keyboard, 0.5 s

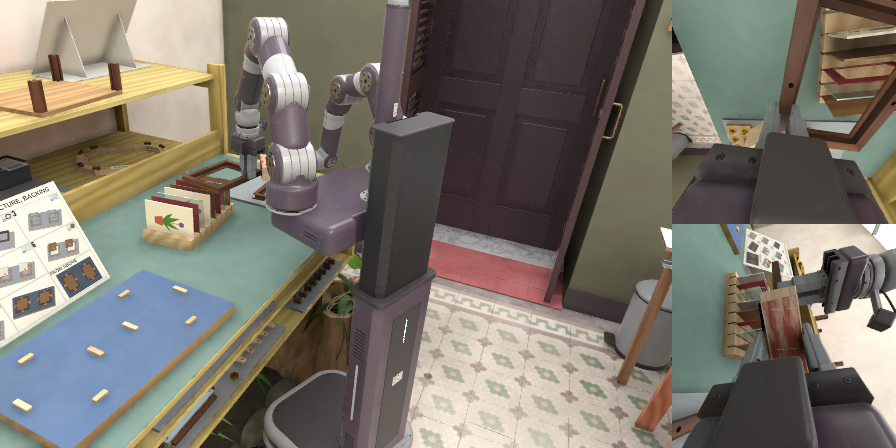R -174 609 1542, -80 -1 -60, 1 -100 1, 49. L -232 599 1456, 0 100 0, -84 0 54, 15. Base. Camera 786, 3 46 89, 100 -6 0

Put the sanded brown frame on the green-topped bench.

R> d11 s57 x8 L> r1 s2 x15
